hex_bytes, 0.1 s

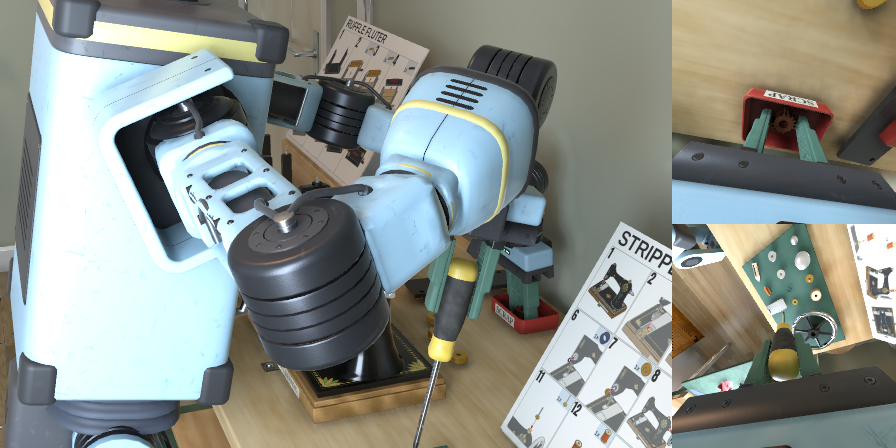R 112 409 874, -21 97 -8, 97 22 6, 29. L 291 678 1416, 10 99 4, -34 0 94, 35. Base. Camera 696, 0 35 94, 100 0 0

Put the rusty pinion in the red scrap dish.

800800800800800800FFF800800800800800800AC2800800800
